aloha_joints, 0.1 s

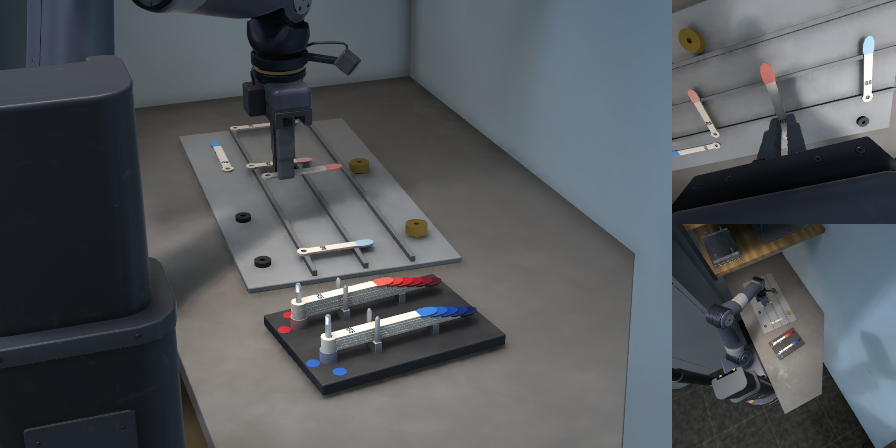R joints 50 19 88 0 73 39, 321 -311 851, 0 0 -100, -100 -1 0, 11. Torso joints 293. Base. Camera -954 25 1402, 86 -27 -43, -31 -95 -1
[0.872, 0.336, 1.531, 0.001, 1.269, 0.688, 0.10, 0.293, 0.000, 0.000, 0.000]

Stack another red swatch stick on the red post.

[0.965, 0.235, 1.642, -0.006, 1.266, 0.571, 0.00, 0.293, 0.000, 0.000, 0.000]
